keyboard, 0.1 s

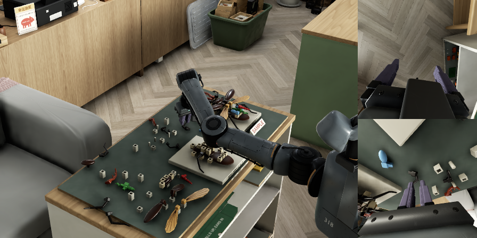R 47 1209 1896, -10 92 37, -90 8 -44, 17. L 196 1404 931, 0 100 0, -55 0 84, 94. Base. Camera 2110, 1 54 84, 100 -2 0

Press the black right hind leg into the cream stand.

-
